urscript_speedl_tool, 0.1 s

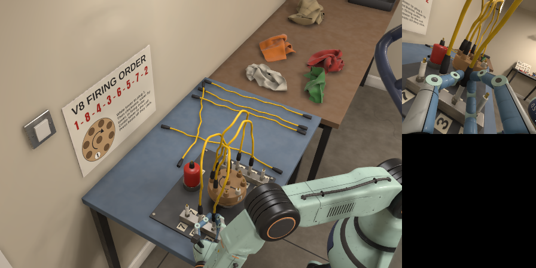R 56 984 659, 21 -9 97, 97 11 -20, 8, tips 0 -19 147, 11 4 144, -1 7 141. Base. Camera 1904, 1 69 73, 100 -1 0

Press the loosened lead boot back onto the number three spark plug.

speedl(in_tool([0.000, 0.000, 0.000, 0.00, 0.00, 0.00]), a=5)
rq_move(241)
set_thumb([0.010, -0.022, 0.023])
set_index([-0.169, 0.034, -0.127])
set_middle([0.067, 0.079, -0.002])
set_base([0.000, 0.000, 0.00])
